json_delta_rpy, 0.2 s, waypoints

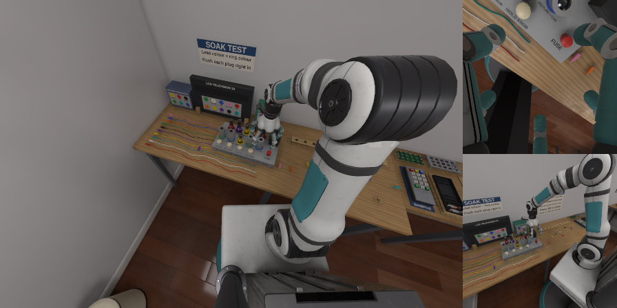R 507 8 249, 0 -1 -100, -54 -84 1, 116, tips 0 -67 147, 63 -21 147, 38 54 147, -38 54 147, -63 -20 147. Base. Camera 12 186 857, 55 -1 -84, -2 -100 0

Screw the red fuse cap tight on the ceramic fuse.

{"arm": {"position": {"x": -4.6, "y": 20.1, "z": 10.0}, "rotation": {"roll": 0.3, "pitch": 0.0, "yaw": 17.4}, "grip": 0.95, "thumb": {"thumb_x": 0.0, "thumb_y": -18.5, "thumb_z": 0.1}, "index": {"index_x": 18.1, "index_y": -5.5, "index_z": 0.1}, "middle": {"middle_x": 11.2, "middle_y": 15.1, "middle_z": 0.1}, "ring": {"ring_x": -11.1, "ring_y": 15.3, "ring_z": 0.1}, "little": {"little_x": -17.8, "little_y": -5.8, "little_z": 0.1}}, "base": {"forward": 0.0, "left": -0.1, "turn_left": 0.0}}
